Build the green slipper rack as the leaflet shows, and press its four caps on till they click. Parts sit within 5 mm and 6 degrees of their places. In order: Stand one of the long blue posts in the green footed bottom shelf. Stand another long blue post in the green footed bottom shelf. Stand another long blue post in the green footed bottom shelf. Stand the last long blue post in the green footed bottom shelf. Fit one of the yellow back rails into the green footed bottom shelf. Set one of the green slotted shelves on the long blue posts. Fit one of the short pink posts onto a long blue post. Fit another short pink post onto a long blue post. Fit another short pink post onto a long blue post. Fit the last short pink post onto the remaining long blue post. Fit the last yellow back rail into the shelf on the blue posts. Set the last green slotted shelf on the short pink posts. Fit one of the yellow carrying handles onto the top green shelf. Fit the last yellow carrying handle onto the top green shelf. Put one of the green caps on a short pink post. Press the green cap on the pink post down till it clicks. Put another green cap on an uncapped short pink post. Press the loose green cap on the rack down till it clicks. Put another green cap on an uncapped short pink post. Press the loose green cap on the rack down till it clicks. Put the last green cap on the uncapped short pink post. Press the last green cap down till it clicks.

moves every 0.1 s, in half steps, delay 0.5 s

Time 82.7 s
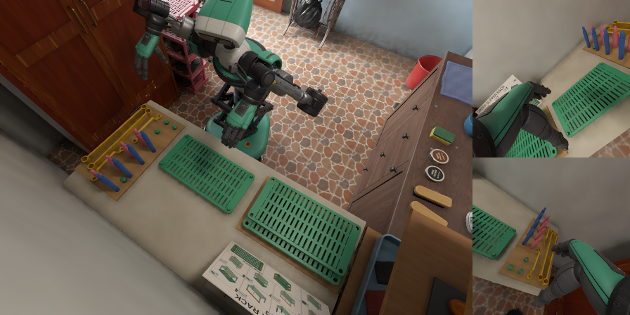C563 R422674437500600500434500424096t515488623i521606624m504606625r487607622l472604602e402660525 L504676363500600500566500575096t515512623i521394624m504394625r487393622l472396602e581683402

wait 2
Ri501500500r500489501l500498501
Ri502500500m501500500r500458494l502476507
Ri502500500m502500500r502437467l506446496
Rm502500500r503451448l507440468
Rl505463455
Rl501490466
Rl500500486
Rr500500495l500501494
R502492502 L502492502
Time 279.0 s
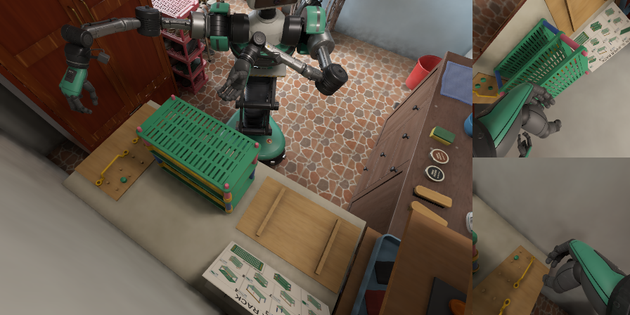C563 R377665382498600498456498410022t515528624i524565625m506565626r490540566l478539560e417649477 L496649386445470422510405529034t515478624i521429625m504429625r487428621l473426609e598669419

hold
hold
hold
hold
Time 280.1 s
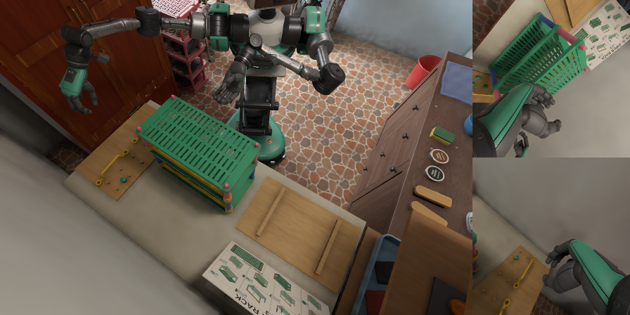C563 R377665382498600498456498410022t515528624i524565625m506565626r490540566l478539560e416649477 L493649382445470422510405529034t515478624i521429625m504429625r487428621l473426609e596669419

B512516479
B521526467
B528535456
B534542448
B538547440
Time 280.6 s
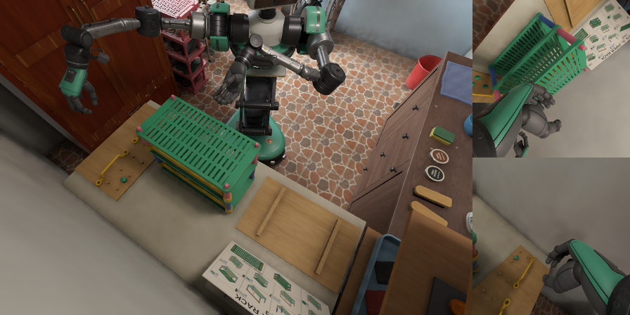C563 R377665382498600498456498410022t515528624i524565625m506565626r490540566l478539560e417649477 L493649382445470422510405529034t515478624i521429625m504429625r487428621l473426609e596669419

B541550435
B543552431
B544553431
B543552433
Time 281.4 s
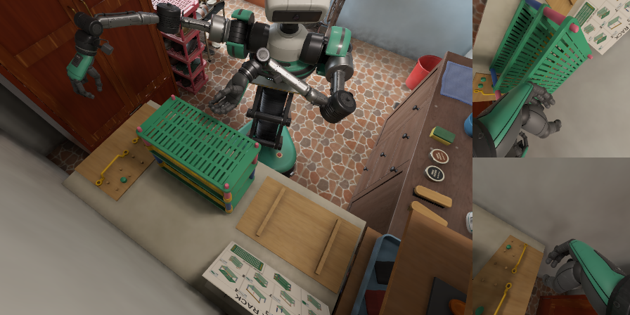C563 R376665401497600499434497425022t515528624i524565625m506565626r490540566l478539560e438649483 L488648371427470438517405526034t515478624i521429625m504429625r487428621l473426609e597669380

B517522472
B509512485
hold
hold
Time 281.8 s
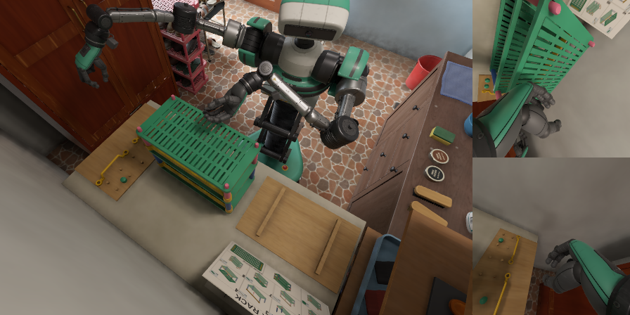C563 R378664412497600500422498438022t515528624i524565625m506565626r490540566l478539560e453649483 L484649363418470452522405522034t515478624i521429625m504429625r487428621l473426609e592669354

hold
hold
hold
hold
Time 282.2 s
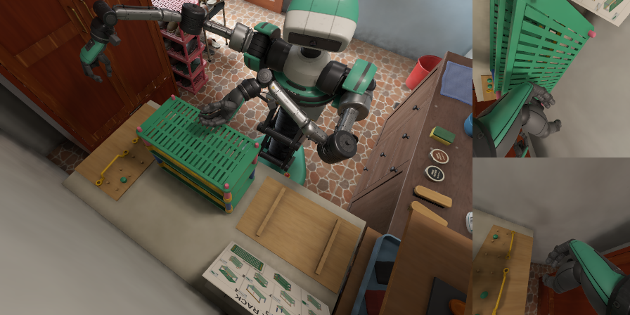C563 R379665418497600500417498445022t515528624i524565625m506565626r490540566l478539560e461649482 L480649360414470459524405520034t515478624i521429625m504429625r487428621l473426609e588669342

hold
hold
hold
hold
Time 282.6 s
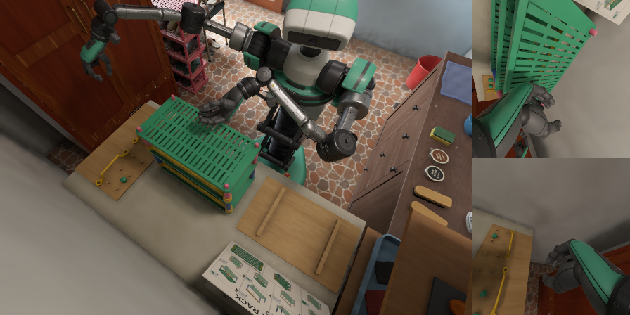C563 R379665420497600500417498445022t515528624i524565625m506565626r490540566l478539560e461649482 L480649362414470460523405520034t515478624i521429625m504429625r487428621l473426609e588669342

R502508500500504500500 L512498494504500500500
R504520500500510500500 L526494491508500502500
R508540500500522500500 L551490481516498504500
R512560500500532498500 L573486474524498507500
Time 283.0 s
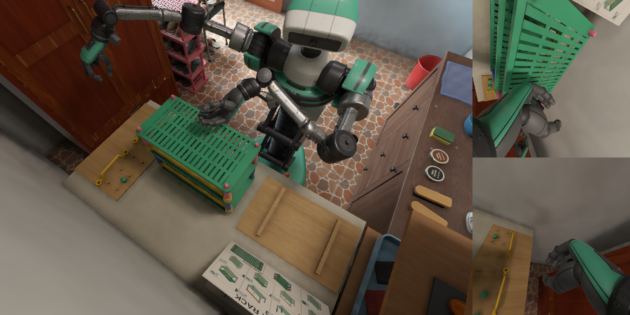C563 R379665419497600500417498444022t515528624i524565625m506565626r490540566l478539560e461649482 L480649361414470459523405520034t515478624i521429625m504429625r487428621l473426609e588669342

R516584500500544498500 L597480465532498507500
R520604501500554498500 L611478457538498509500
R524618501498562498500 L621476453540496509500
R524626501498566498500t500499500m500501500 L623476451542496511500
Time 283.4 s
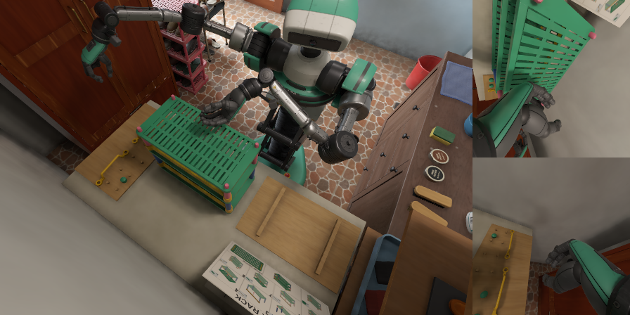C563 R379667419497600500415498447022t515528624i524565625m506565626r490540566l478539560e461650483 L482648360414471459524405518034t515478624i521429625m504429625r487428621l473426609e589669341

R524632501500570498500 L623480451542496509500e602532493
R522630499500570498500 L623488451542496509500
R522624499498566498500 L621502453544496509500
R520614501498560498500i500501500 L621518453544496511500
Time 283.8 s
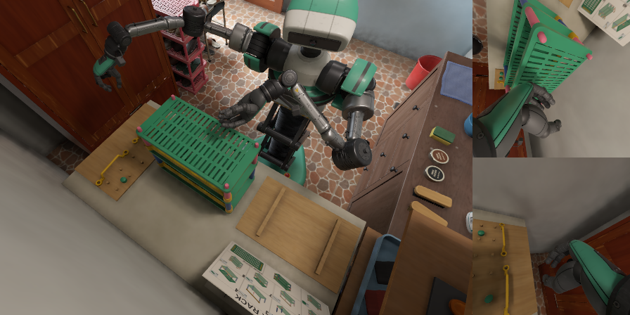C563 R382682419498600501404498473022t515528624i524565625m506565626r490540566l478539560e461656488 L500645353415476452528404498034t515478624i521429625m504429625r487428621l473426609e603673336

R518598502500550498500 L617536455544496511500e633556546
R514578502500538498500 L611552457542496509500e630562562
R508554500500522500500 L601558461540498509500e604570571
R502538500500510500500 L595560463538498509500e566584572
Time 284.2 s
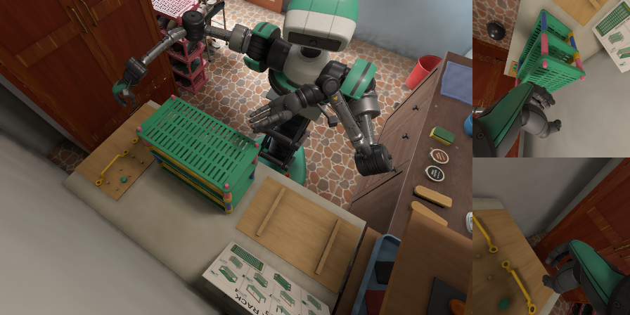C563 R387708419499600501402499519023t515528625i524565625m506566626r490540566l478539560e459660486 L524642343418485445535410472034t515478624i521429625m504429625r487428621l473426609e624680334

R500520500 L595560463538496509500e534596573
L599564459540496507500e514598574
L605566457542496509500
L607566455542496509500
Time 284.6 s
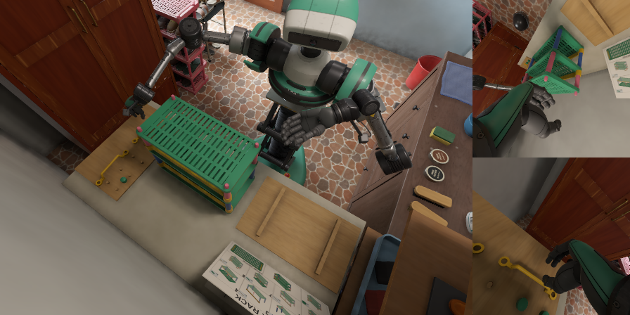C563 R390728420500600500415500552024t515528624i524566625m506566626r490540566l478539560e457662477 L548648334420497440542425448034t515478624i521429625m504429625r487428621l473426609e650690342

L591568460538494507500
L565564470534496505500
L536554483526496505500
L516540492516498502500
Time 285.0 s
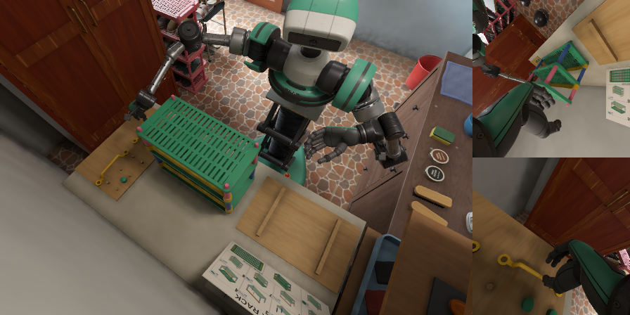C563 R391734420500600501417500556024t515528624i524566625m506566626r490540566l478539560e457664475 L568661326420508440546444431034t515478624i521429625m504429625r487428621l473426609e659708357

L504524498508498502500
L500510500504500500500
L500502500
hold
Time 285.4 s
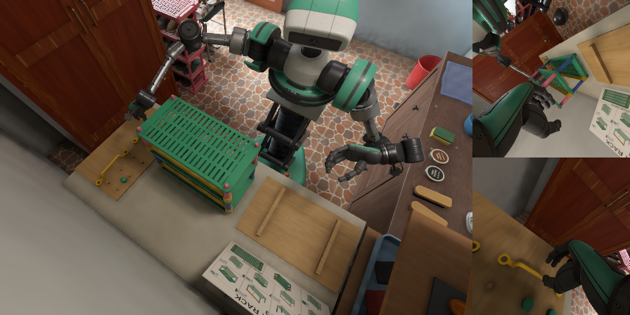C563 R391734420500600500417500556024t515528624i524566625m506566626r490540566l478539560e457663475 L586675319421518442551466421034t515478624i521429625m504429625r487428621l473426609e659720369

hold
hold
hold
R500500498
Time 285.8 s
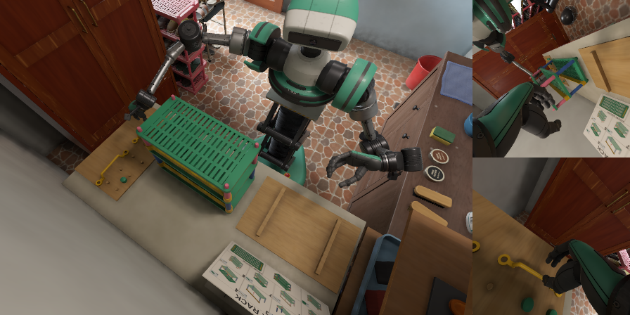C563 R391734420500600500417500556024t515528624i524566625m506566626r490540566l478539560e457663475 L588681318421521443552474419034t515478624i521429625m504429625r487428621l473426609e658724373

hold
hold
R502498500
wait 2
R502510498
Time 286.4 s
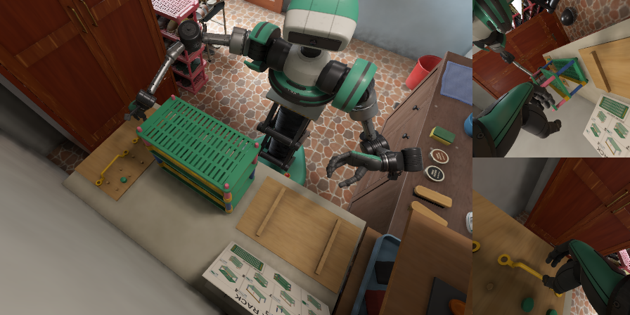C563 R391734420500600500417500556024t515528624i524566625m506566626r490540566l478539560e457663475 L588681318421522443552474418034t515478624i521429625m504429625r487428621l473426609e658723373

R506522494i500499500
R508538490500498500500
R508544490t500501500m500499500
R504542494
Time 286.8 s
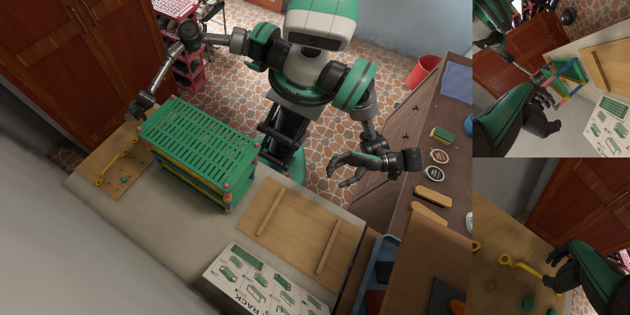C563 R391734419500600500417500556024t515528624i524566625m506566626r490540566l478539560e457663475 L588681318421522443552474419034t515478624i521429625m504429625r487428621l473426609e658723373

R502532498
R500516500
hold
hold
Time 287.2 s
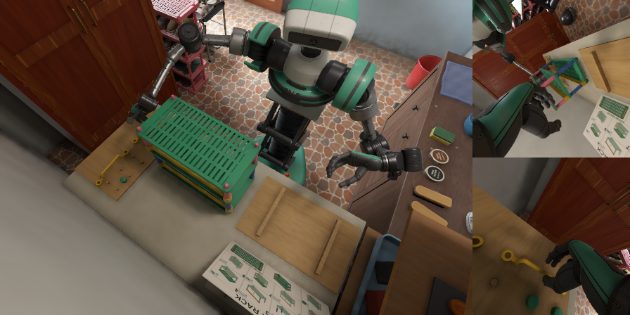C563 R392739418500600500417500555023t515528624i524566625m506566626r490540566l478539560e457664474 L588681318421522443552474419034t515478624i521429625m504429625r487428621l473426609e658723373

Rt500505500i500495500m500495500
R500500500
Rt500505500i500494500m500494500
Rt500505500i500494500m500494500
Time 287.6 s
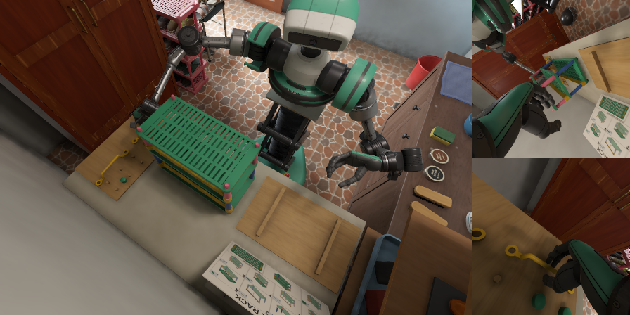C563 R392745418500600500416500555022t515528624i524565625m506565626r490540566l478539560e457667472 L588681318421522443552474418034t515478624i521429625m504429625r487428621l473426609e658723373

Rt500505500i500494500m500494500
Rt500505500i500494500m500494500
Rt500505500i500494500m500494500
Rt500502499i500498499m500499499
Rt501506498i499497498m500498498r500500499l501501499
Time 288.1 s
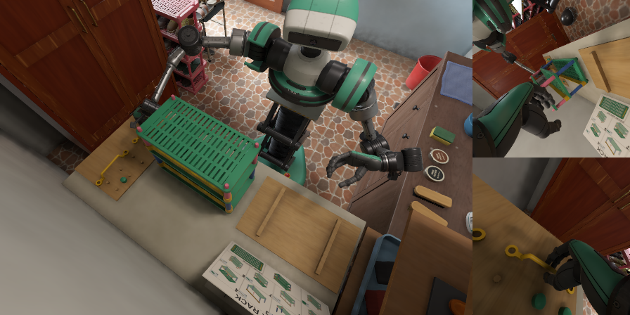C563 R392745418500600500416500555011t515534625i524560626m506559626r490540566l478539560e457667472 L588681318421522443552474418034t515478624i521429625m504429625r487428621l473426609e658723373

Rt501510496i498496497m500497497r500500497l501500497
R500492500t501508497l501500497
R500480500i499497499m500497499r500500497l501500497
R500464500r500500497l501501497
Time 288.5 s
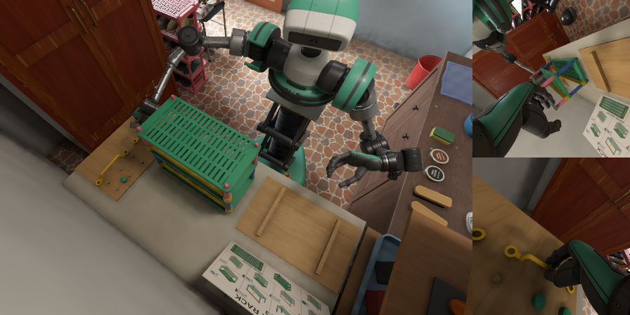C563 R392745418500600500416500555001t515537625i524554627m506553626r490540566l478539560e457667472 L588681318421522443552474418034t515478624i521429625m504429625r487428621l473426609e658723373

R502452500r500500497
R502448500r500500497l500500498
R500456500r500501497l500500498
R500470500l500500498
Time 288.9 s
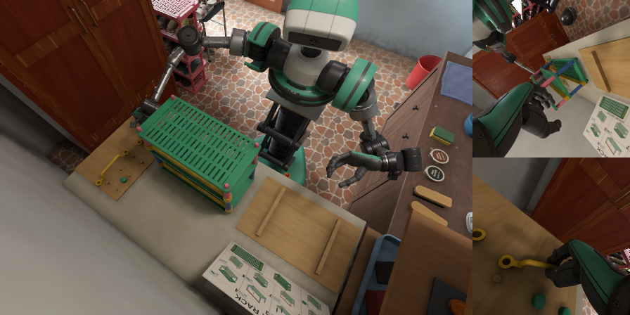C563 R392744418500600500416500555000t515542623i523552624m506552624r490540563l479539557e457666472 L588681318421522443552474418034t515478624i521429625m504429625r487428621l473426609e658723373

R500486502r500501498l500501498
hold
Rr499501499l500501499
Rr499501499l500501499
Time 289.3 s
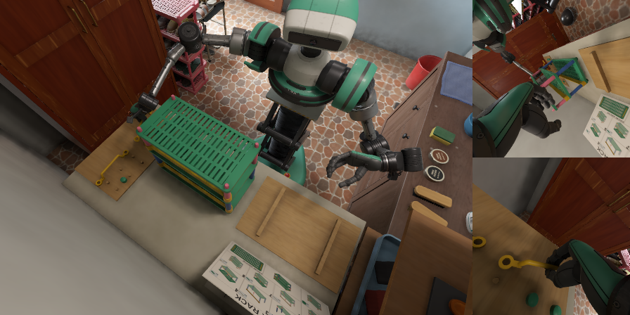C563 R392735418500600500416500555000t515542623i523552625m506551624r490540560l479540554e457665474 L588681318421522443552474418034t515478624i521429625m504429625r487428621l473426609e658723373

R500498500
R500486500r500501499
R500470500r500502499
R500440500
R500414500
R500388500
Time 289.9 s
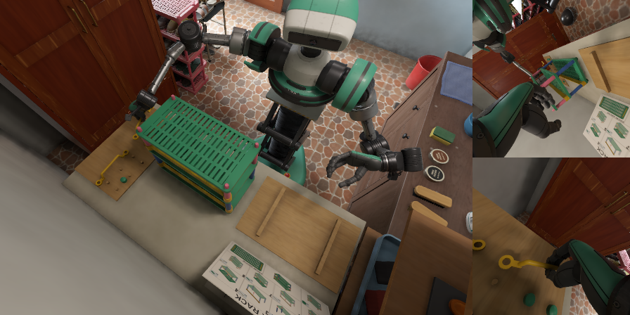C563 R392732418500600500416500555000t515542623i523552625m506551624r490541557l478541551e457664475 L588681318421522443552474418034t515478624i521429625m504429625r487428621l473426609e658723373

R502374500e506468502
R500368500e506464498
R502368498500498500500e506462492
R504368496500496500500e506460486
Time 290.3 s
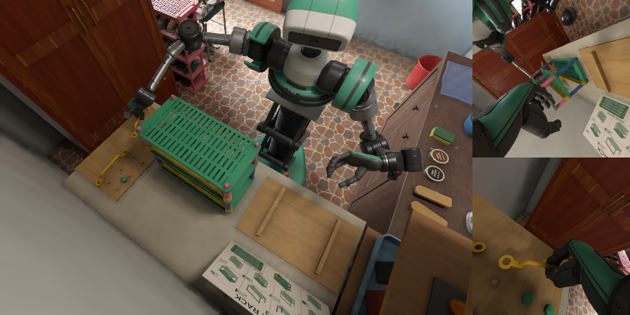C563 R392726418500600500416500555000t515542623i523552625m506551624r490543556l478541551e457663476 L587681318421522443552474418034t515478624i521429625m504429625r487428621l473426609e658723373

R512372492500492500500e506458482
R531386477500480498500e510464492
R551406463500466498500
R571434446500450498500
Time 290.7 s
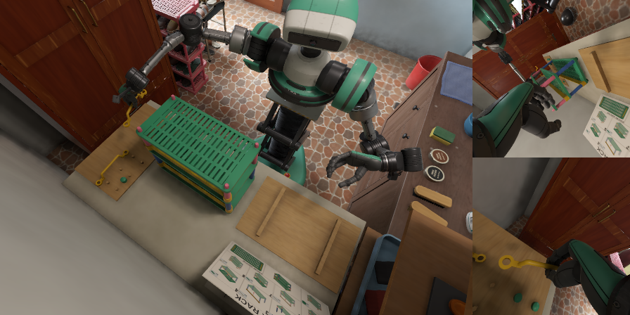C563 R392702418500600500417500555000t515542623i523552625m506551624r490543556l478541551e458657477 L588681318421522443552474418034t515478624i521429625m504429625r487428621l473426609e658724373

R586458436498440498500
R594472429498434498500
R596474429498432498500e504492510
R598474427498432496500e504488502
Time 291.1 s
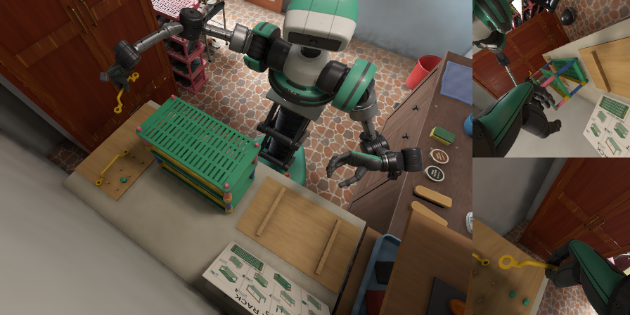C563 R395677416500600500413500549000t515542623i523552625m506551624r490543556l478541551e460649475 L588681318421522443552474419034t515478624i521429625m504429625r487428621l473426609e658724373

R598474427498432496500e504486496
R598474427498432496500e502490488
R596474427496432496500e502488482
R596476427496432496500e503486476
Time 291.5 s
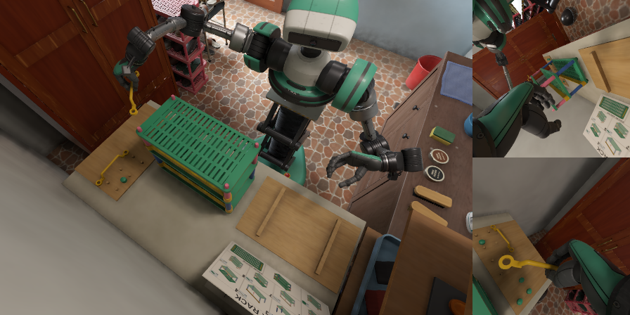C563 R411667404502600500401502513000t515542623i523552625m506551624r490543556l478541551e460648477 L588681318421522443552474418034t515478624i521429625m504429625r487428621l473426609e658724373

R596478425496432496500e503486468
R598482425498432496500e503488462
R598490425498434496500e503490456
R598498425496434496500e503492452
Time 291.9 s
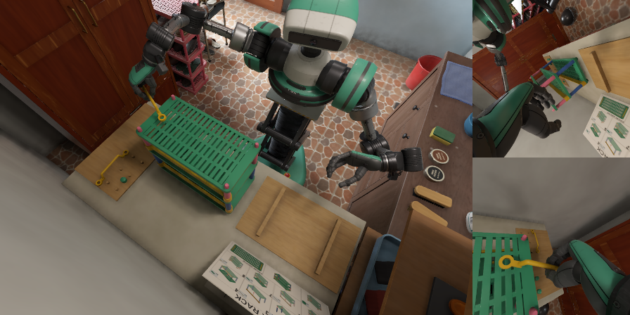C563 R430662389503600501406503467000t515542623i523552625m506551624r490543556l478541551e461645476 L588681318421522443552474418034t515478624i521429625m504429625r487428621l473426609e658724373

R598504425496432496500e505492448
R598508425496432494500
R598508425498432496500
R598508425498434496500
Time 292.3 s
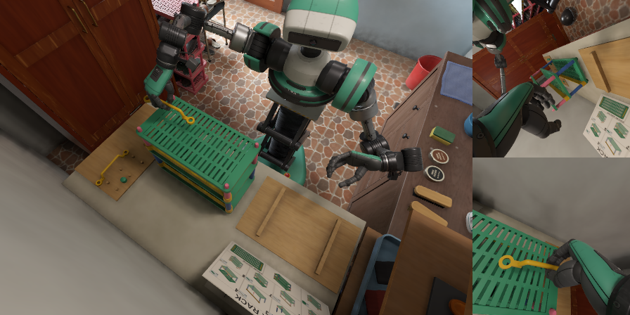C563 R450657375505600502431505428000t515542623i523552625m506551624r490543556l478541551e462642470 L588681318421522443552474419034t515478624i521429625m504429625r487428621l473426609e658724373

R600508423496434496500e520504417
R600508425496434494500e528502413
R598508427496434496500
R592506430496436496500
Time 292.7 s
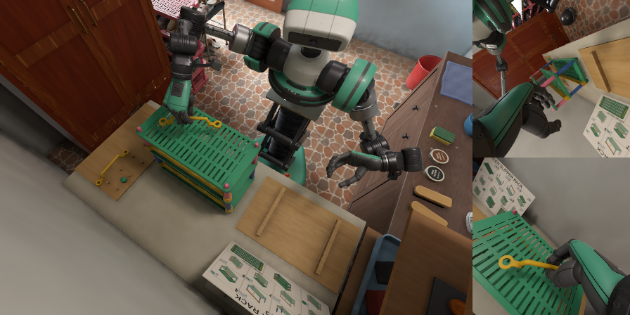C563 R469657360506600504471505404000t515542623i523552625m506551624r490543556l478541551e463640460 L588681318421522443552474419034t515478624i521429625m504429625r487428621l473426609e658724373

R586508434498442498500
R569510448498454498500
R553514461498466498500
R529518479498480498500
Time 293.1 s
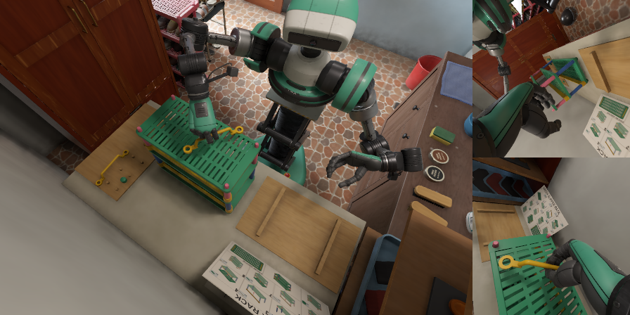C563 R489659345507600506517505402000t515542623i523552625m506551624r490543556l478541551e467641443 L588681318421522443552474419034t515478624i521429625m504429625r487428621l473426609e658724373

R512520492
R500516500500498500500
hold
R500500500
